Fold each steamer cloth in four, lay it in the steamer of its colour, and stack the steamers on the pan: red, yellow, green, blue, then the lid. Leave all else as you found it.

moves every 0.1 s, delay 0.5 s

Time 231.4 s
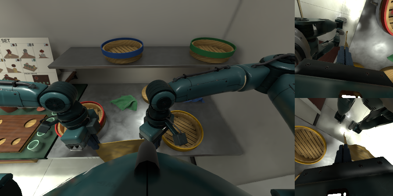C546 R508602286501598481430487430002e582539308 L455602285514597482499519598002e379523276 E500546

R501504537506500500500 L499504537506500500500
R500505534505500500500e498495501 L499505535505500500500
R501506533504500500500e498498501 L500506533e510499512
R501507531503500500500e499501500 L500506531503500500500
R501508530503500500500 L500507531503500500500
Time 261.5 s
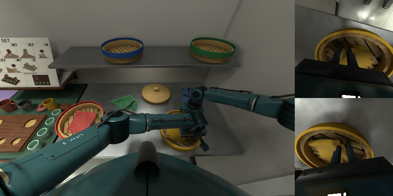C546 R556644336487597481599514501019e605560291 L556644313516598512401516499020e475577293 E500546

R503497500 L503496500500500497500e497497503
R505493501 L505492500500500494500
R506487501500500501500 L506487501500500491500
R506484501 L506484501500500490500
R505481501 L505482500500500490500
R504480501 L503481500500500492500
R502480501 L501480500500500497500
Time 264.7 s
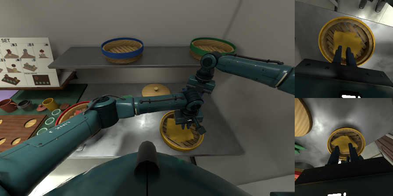C546 R559604346494600492588502453030e609541292 L547625318514599505401514499015e466569302 E500546

R503476506501517499500 L486506505499500502500e492498502
R504476506501516499500 L486508504499500502503
R505477506501516498500 L487509503499500502503
R505477507501517498503 L488510503499500502489
R505475508501517498500 L490510503499500502500
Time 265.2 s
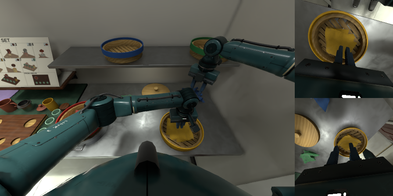C546 R560591350496600496571499430033e608535293 L540626320507600503400507499009e463569303 E500546

R505474508501516498500 L491510503499500502500
R506473509501515499500 L494511502499500502500
R509472511500515499503 L496511501
R514471513500514499500 L499512500
R519470516500513500500 L500512500
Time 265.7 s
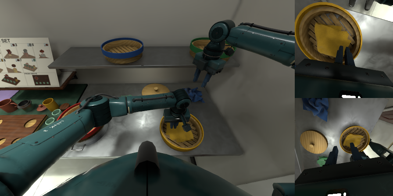C546 R561581353498600498549499413039e607530293 L534630322503600502400503499008e459570303 E500546

R525468518500512500500 L501513500
R527468520500511500500 L500514500
R523473517500509500500 L500512500
R517481512501507499503 L500508500
R510490506501504499500 L500504500
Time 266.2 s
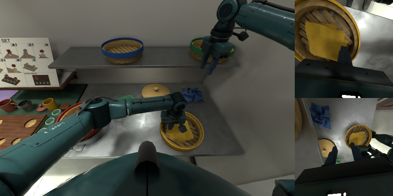C546 R565567358500600499523499403042e604524295 L531636323500600500400500499000e459572302 E500546

hold
hold
L500500500
hold
hold
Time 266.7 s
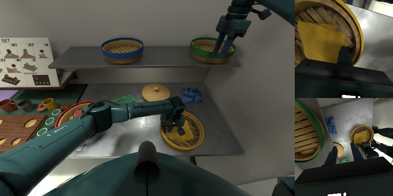C546 R577552366499600499503499400042e597518298 L531642323500600500400500499000e460575300 E500546

L500501500
L500502500
L500504499
L500504499
L500504499
L500504500
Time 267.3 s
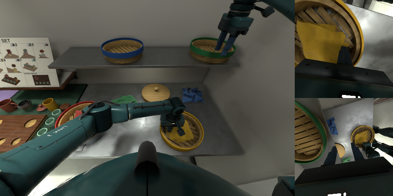C546 R578550367500600500501500400045e597517298 L531643323500600500400500499000e460575300 E500546

L500505500
L500504500500500501500
L500504499
L500504499
L500504500
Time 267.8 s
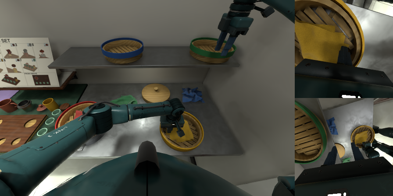C546 R578550367500600500501500400045e597518298 L530645323500600500400500499000e460576300 E500546

L500504500
L500503500
hold
hold
hold
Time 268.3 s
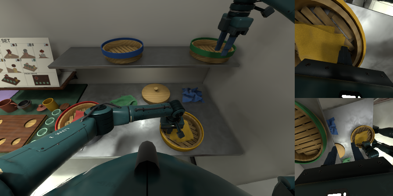C546 R578550367500600500501500400045e597518298 L531647322500600500400500499000e461577299 E500546

L501501499
L502501497
L503501495
L503501494499500500500
L503501494
L504501494
L504501494
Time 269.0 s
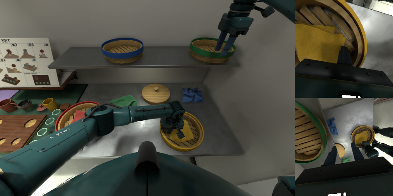C546 R578550367500600500501500400045e597518298 L531648322500600500400500499000e461577299 E500546

L504501494
L503501494500500499500
L503501494
L502501496
L502501497
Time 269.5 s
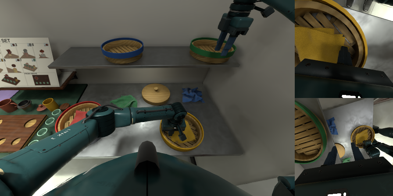C546 R578550367500600500501500400045e597518298 L533648319500600500400500499000e462578298 E500546

hold
hold
hold
L500497500500502500500
L500494500500505501510
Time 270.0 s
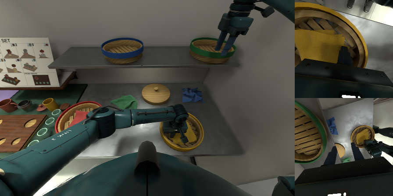C546 R578550367500600500501500400045e597518298 L534648317501600500400501499000e463578298 E500546

L500492500499509501508
L501492499498512501515
L503493498496514501500
L504495496495514501520
L505497494495514501500
L505498493496514501514
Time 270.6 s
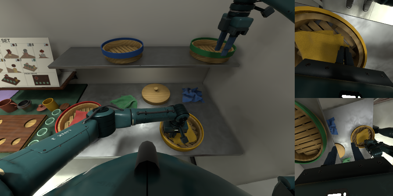C546 R578550367500600500501500400045e597518298 L534647316500600500400500504009e463578298 E500546

L505499493496514501500
L505500493495514502512
L505502492496514502500
L504504492496514502506
L503504493497511501500
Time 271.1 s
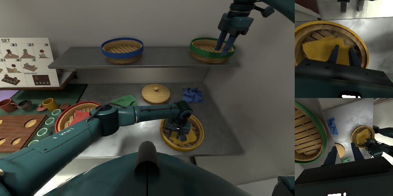C546 R578550367500600500501500400045e597518298 L536644314497600492404500528036e466576298 E500546

L502503495498508501500
L501502497
hold
L500500500500500500500
hold
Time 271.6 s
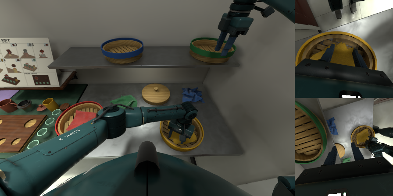C546 R578550367500600500501500400045e597518298 L538645311492599486414500551057e472575296 E500546

hold
L500501500
L500503500
L500504500
L501504501
L501505501
L500505500
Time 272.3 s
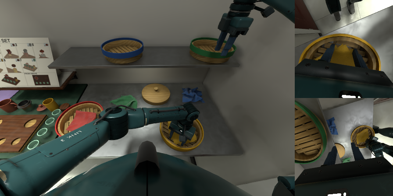C546 R578550367500600500501500400045e597518298 L539645309490598485417500556057e474575295 E500546

hold
L500502500
L500501500500500500497
hold
L500500500
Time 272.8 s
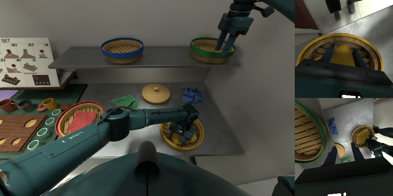C546 R578550367500600500501500400045e597518298 L539647310490598485417500556057e475575294 E500546

hold
hold
hold
hold
hold
L499501501500501500497
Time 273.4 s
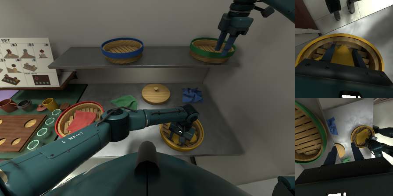C546 R578550367500600500501500400045e597518298 L539648310490598486417500556054e475576294 E500546

L498501501500503500500
L497502502500504500493
L496502502500505500500
L496502502500505500497
L496502502500505500500
L497501502500505500497
L496501503500504500500
L496502502500504500495
L496502502500505500500
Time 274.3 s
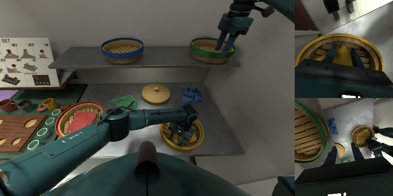C546 R578550367500600500501500400045e597518298 L538648310490598486420500560045e475576294 E500546

L497501502499505500497
L496501502499505500500
L497501502500504500500
hold
L499502501
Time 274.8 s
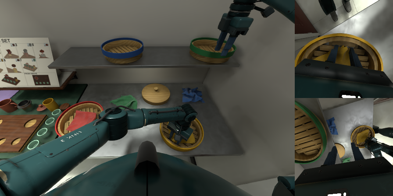C546 R578550367500600500501500400045e597518298 L536648311488598487425500566034e474575295 E500546

hold
hold
L500496500
L500491501500499500500
L500485502502495499500
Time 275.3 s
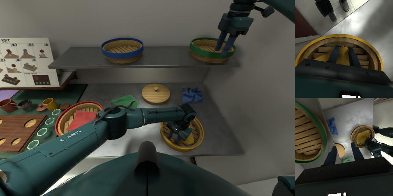C546 R578550367500600500501500400045e597518298 L535648312488598488430500572031e473575296 E500546

L500482502504490497503
L499480503505487496500
L498481505505485496504
L498483506506484496500
L498485507506485496500
L498488506505488497500
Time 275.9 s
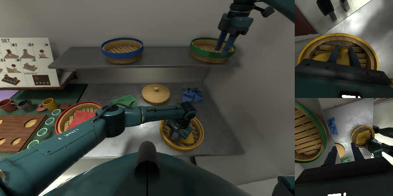C546 R578550367500600500501500400045e597518298 L535645312488599488428500570031e471574297 E500546

L497492505503491498500
L498496503502495499500
L499499502
hold
hold
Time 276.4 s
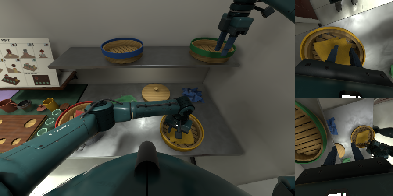C546 R578550367500600500501500400045e597518298 L534635315498600498412500547036e462573301 E500546

hold
L496500502499497500500
L491500505500494500500
L485500509500489500500
L482500511500486500500e484499504
L481500512499485500500
L482500512500485500500
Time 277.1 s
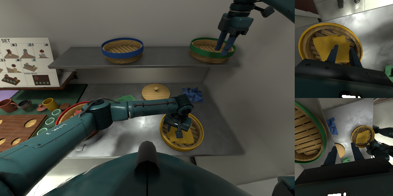C546 R578550367500600500501500400045e597518298 L534633316500600500409500541036e460573301 E500546

L484501511500485500500
L486504510500486500500
L489508508500489500500
L492511506500492500500
L496508503500495500500
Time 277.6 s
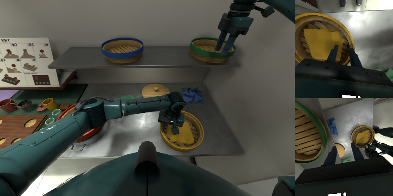C546 R579550367500600500501500400045e597517298 L526633321500600500403500523036e454573303 E500546

hold
hold
hold
L500501500
L500504500
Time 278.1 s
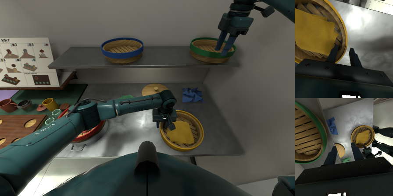C546 R578550367500600500501500400045e597517298 L520636325500600500400500501036e449575302 E500546

L500506500
L500506500
L500506500
L500506500
L500506500
L500506500
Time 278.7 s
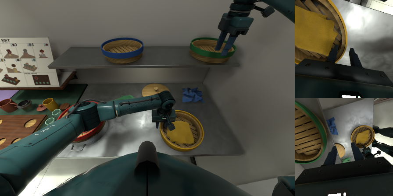C546 R578550367500600500501500400045e597517298 L519637326500600500400500499036e448576302 E500546

L500506500
L500506500
L500506500
L500506500
L500505500
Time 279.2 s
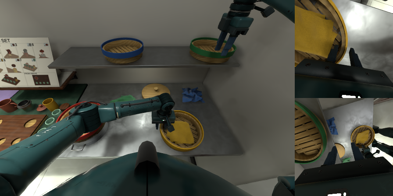C546 R578550367500600500501500400045e597517298 L519640326500600500400500499036e449577301 E500546

L500506500
L500506500
L500505500
hold
hold
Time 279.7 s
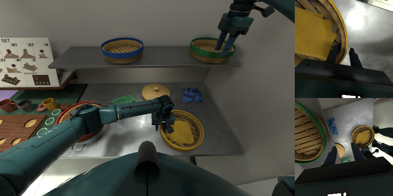C546 R578550367500600500501500400045e597517298 L519644326500600500400500499036e449578300 E500546

hold
L500500500500501500464
hold
hold
hold
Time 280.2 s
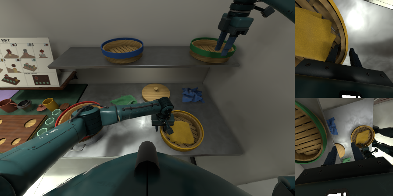C546 R578550367500600500501500400045e597517298 L519646326500600500400500499036e450579300 E500546

hold
hold
hold
hold
L500491500500499500500
L499480500
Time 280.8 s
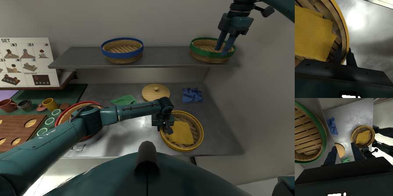C546 R578550367500600500501500400045e597517298 L519646326500600500400500500015e450579300 E500546

L497468500e491486509
L494462500
L490461501
L485465501
L477469502
L471470502
L465472502
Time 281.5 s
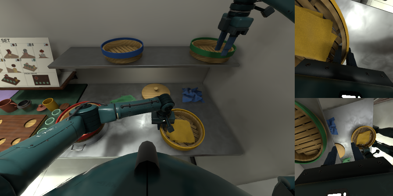C546 R578550367500600500501500400045e597517298 L519639325499600500400499499015e448577301 E500546

L461475502
L459479502e461489497
L460482502e462488495
L461486502
L461490502
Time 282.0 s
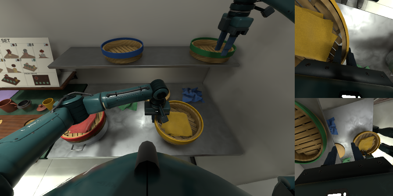C546 R578550367500600500501500400045e597517298 L509621326500600500400500499015e437570305 E500546

L461492502
L459493502
L459493502
L458494502
L458495502501499500500
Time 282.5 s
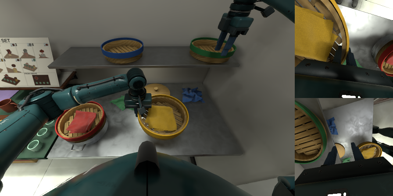C546 R578550367500600500501500400045e597517298 L488611327500600500400500499015e418565303 E500546

L458496502
L458496501
L458497502
L458499502500500499500e474489476
L458499502
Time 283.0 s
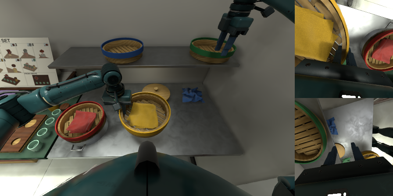C546 R578550367500600500501500400045e597518298 L467607328500600500400500499015e401562295 E500546

L458499501
L458500501
L457501502
L457501502
L458500502
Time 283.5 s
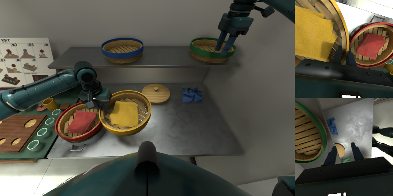C546 R578550367500600500501500400045e597518298 L445606329500600500400500499015e386558283 E500546

L458500501
L459501501
L459502501
L459502502
L460503502
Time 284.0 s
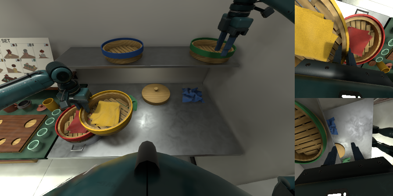C546 R579550367500600500501500400045e597518298 L423607330500600500400500499015e376554271 E500546

L461508501
L463513501
L470514501
L479511501
L489506501
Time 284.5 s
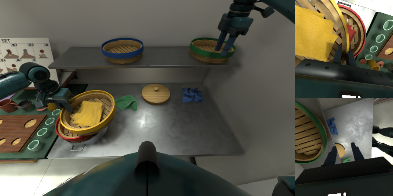C546 R578550367500600500501500400045e597518298 L401607331500600500400500499015e371550262 E500546

hold
L500499500
hold
hold
hold
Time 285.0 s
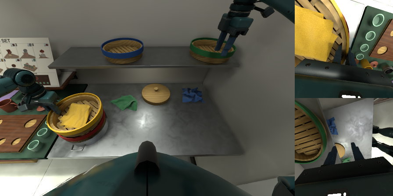C546 R579550367500600500501500400045e597518298 L385613331500600500400500498015e370550258 E500546

hold
L500501501
L500503502
L500504501
L501503501500501499500
L501503500
L501504500
L500504500
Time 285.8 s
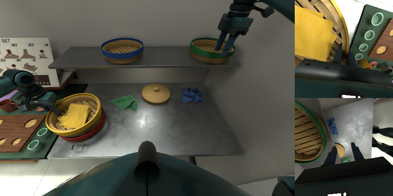C546 R578550367500600500501500400045e597518298 L383614332500600500400500498015e370550258 E500546

L500504500
L500503500
L500503500
L500503500
L501504500
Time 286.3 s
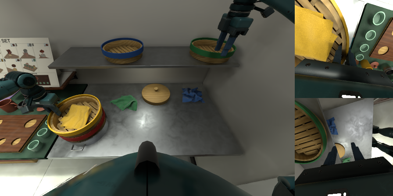C546 R578550367500600500501500400045e597518298 L383616332500600500400500499015e370551258 E500546

L501504500
L501505501e500498501
L500499500e499498498
L500499500e499501497
hold
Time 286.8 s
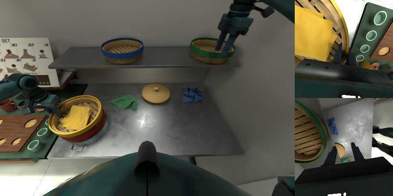C546 R578550367500600500501500400045e597518298 L383618332500600500400500499015e371552259 E500546

hold
hold
L500500500500500499500
L500500500500500499507
L501500500501500500500
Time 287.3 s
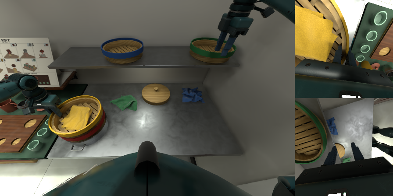C546 R579550367500600500501500400045e597517298 L383618332501600500400501499015e371551259 E500546

L501500501501500501511
L500501501
L499501500500499500514
hold
L500500500
